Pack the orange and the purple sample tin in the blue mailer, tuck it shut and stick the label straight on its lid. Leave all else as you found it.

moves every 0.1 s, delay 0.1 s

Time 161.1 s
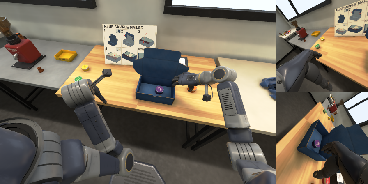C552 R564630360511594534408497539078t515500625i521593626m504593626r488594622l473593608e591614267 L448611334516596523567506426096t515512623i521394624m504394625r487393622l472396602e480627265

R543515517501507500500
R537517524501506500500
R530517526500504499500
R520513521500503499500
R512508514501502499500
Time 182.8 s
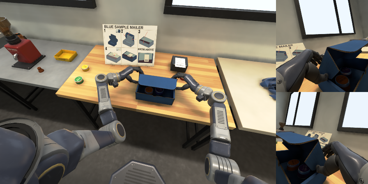C552 R553631370432562540483434573041t515520624i521577626m504575625r488575621l473577609e573627259 L499631381577563512457564436049t515486625i521422626m504421625r487420621l473417609e470623288

R501507498 L493485503t501507499i500497500
R499506498500500500500i499493499 L488476501498498502500t500501500e503495507
R499507499t500498501 L485468496496493506500t499497500
Rt499498501i499491499m500498500 L487464490494490509500
Rt498496501i499490498 L490464486492489510500
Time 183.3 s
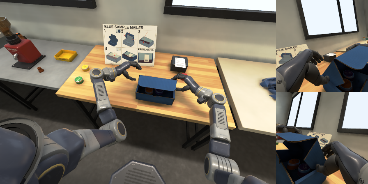C552 R554632370431560541483432572040t517522624i521578626m504576626r488575621l473577609e573627259 L493618380570569515458557429055t515489624i521418626m504419625r487419621l472416609e471622289

Ri499489498m500497500 L496469485492487511500
Rt497495500i499489498m500497499 L506474483492487512500
Ri499489498m500497499 L517480480492487511500
Rt497494500i499489498 L529487478492487511500
Rt496494500i499489498 L539494476492488511500e519500484
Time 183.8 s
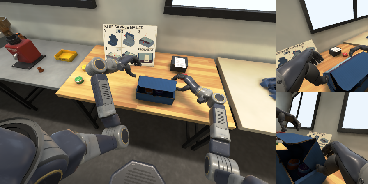C552 R554632370431560541483433572039t517522624i521576625m504575625r488575621l473577609e574627259 L496606372552583518467539414055t515488624i521418626m504419625r487419621l472416609e475623285

Rt496493501i500489498 L546499475492488511500e521498483
Ri500489498 L547503476493489510500
Rt496492501i500489498 L543506480494490508500
Rt495492500 L533511488496493506500
Rt495491500i499489498 L520515496498497503500
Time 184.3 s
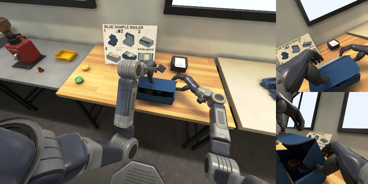C552 R554632371431560541483433572038t517522624i521575625m504574625r488575621l473577609e573627260 L521608360532593515481522404055t515488624i521418626m504419625r487419621l472416609e485622276

L509514500499499501500
Rt494490501
L500501500
Rt494490501i500489499
Rm499500500
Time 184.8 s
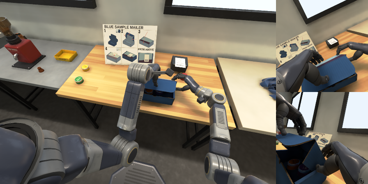C552 R554632371431560541484433572037t516521624i520574625m504573625r488575621l473577609e573627260 L523612360531594514481521404055t515488624i521418626m504419625r487419621l472416609e484623274

Rt493489500
Rm500501500
Rt493489500i500491498 L500500500
hold
Rt492488500
Ri500492498
hold
Rt492487500i500493498 L500500500501500500500
L500502501507500498500
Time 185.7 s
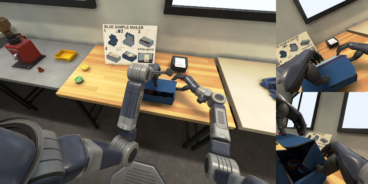C552 R554632371431560541484433572038t516521624i521573625m504574625r488575621l473577609e573627259 L523612360532594514481521404055t515488624i521418626m504419625r487419621l472416609e484623274

Rt491487500 L500505502512500496500
L500510502513500496500
R499506499t491486500i499494499 L500513503512500496500
R499506499 L501516506508501497500
L502517508502501499500t500498501
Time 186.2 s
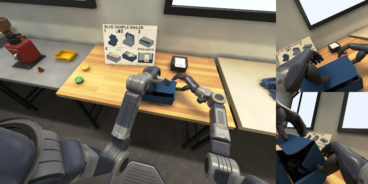C552 R554632371431560541484433572037t515521624i521572625m504574625r488575621l473577609e574627260 L524615362536588531483539410055t515489624i521418626m504419625r487419621l472416609e475629267

Rt491485499i500496499 L502516509497500501500
Ri500498499 L502516508494499502500
Rt492484500i501500500 L500517502499499501500
Ri501501500 L498518496506500498500t500497500
Ri500502501 L497518492511501497500t499496500
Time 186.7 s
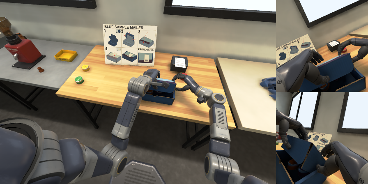C552 R553632371431560541484433572036t515521624i521570624m504574625r488575621l473577609e573627260 L524624365536588529482537409056t516490625i521418626m504419625r487419621l472416609e473630266

Rt491483500i500503501 L497517491511501496500t499498500i500501500m500501500l500502500
Ri500503501 L498515492508500497500t499495500i500503500m500503500l500506500
Rt492482500i500502500 L499512494t500495499i500504499m500504499
Ri500502500 L499507494496500501500
R500505500t492479499i500504500m500503500r500503500l500503500 L499503493489499504500t500494499i500503500m500506499
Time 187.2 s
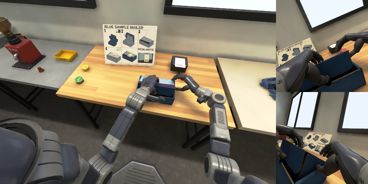C552 R554632371431560541484433572038t515521624i521573625m504574625r488575621l473577609e574627260 L524630362541581543484552416055t515488625i521420625m504417626r487416621l472421609e460634257

R502497499t492478499 L499502493488498506500m500505499r500501500
R506487497t492477499r500502500l500502500 L499505493490498506500m500506500l500502500
R516477493 L499506493491498507500t500498500m500505500
R524470491501501500500t501497499i500496500m500496500r500496500l500496500 L500505493491498507500t500501500i500499500
R515475494505506499500t506509500i500495500m500491500r500490500l500495500 L499504493491499506500t500503500
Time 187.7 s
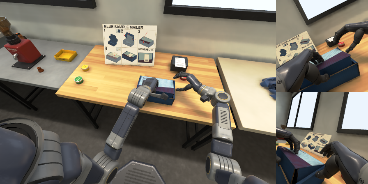C552 R558625368432561540483433572063t508499624i521577625m504577625r488578621l473580609e576626259 L523633357530591527482533407048t516483624i521423625m505417626r487417621l472423609e467632260

R500486498509511498500t507512501i500495500m500495500r500495500l500495500 L499504493490500504500t499505500i500496500m499502499r500501500l501495500
R488495502510514498500t504514501i500495500m500495500r500495500l500495500 L498504494489500503500
R483498505510515498500t502514500i500495500m500497500l500495500 L497505495490500503500m499502500l500495500e515494506
R481500506511515498500t501513500 L498508497494500502500l500497500
R481500505511515498500t501502500m500499500r500499500 L499509498497499501500m500504500
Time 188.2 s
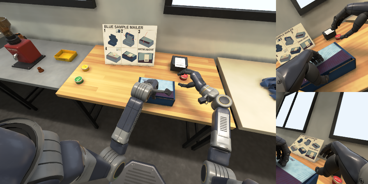C552 R557620370445554564497422563035t515519624i521568625m504568625r488569621l472571609e566632250 L522635354524597511481516403055t515488624i521419625m504416625r487418621l473418609e473630263

R480500505509515498500t501506499i500495499m500498500 L499498498m500504500l500499500
R479499507508515497500t500502500i500499500m500501500 L497484499500501500500m500504500
R477499508506516495500t500509499i500497500m500499500 L491475503501505501500m500501500
R476499509503517494500t499502500i500502500m500501500 L482474507502509502500t500495500i500504500m500504500r500504500l500505500
R475499510499517493500t500504500i500499500m500499500 L472477510504513503500t500488500i500512500m500512500r500512500l500513500
